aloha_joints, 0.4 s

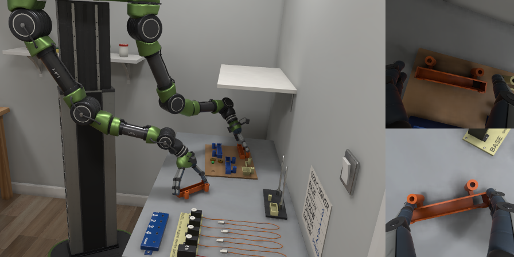R joints -64 25 55 6 -32 134, 406 332 834, 46 6 -89, 11 -99 -1, 126, tips 0 -77 144, 12 75 146, -12 79 144. L joints 99 18 68 48 -86 49, 103 785 855, 15 44 -88, 95 -31 1, 126, tips 0 88 138, 12 -87 138, -12 -87 138. Torso joints 715. Base. Camera 1577 -265 1556, -84 42 -33, 43 90 5
[1.733, 0.316, 1.192, 0.839, -1.505, 0.857, 1.00, 0.000, 0.088, 0.138, 0.012, -0.087, 0.138, -0.012, -0.087, 0.138, -1.112, 0.429, 0.958, 0.102, -0.553, 2.334, 1.00, 0.000, -0.077, 0.144, 0.012, 0.075, 0.146, -0.012, 0.079, 0.144, 0.715, 0.000, 0.000, 0.000]

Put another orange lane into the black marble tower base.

[1.734, 0.333, 1.085, 0.845, -1.444, 0.788, 1.00, 0.000, 0.088, 0.137, 0.012, -0.086, 0.138, -0.012, -0.087, 0.138, -1.107, 0.443, 0.903, 0.128, -0.515, 2.313, 0.97, 0.000, -0.052, 0.151, 0.012, 0.058, 0.151, -0.012, 0.055, 0.152, 0.715, 0.000, 0.000, 0.000]
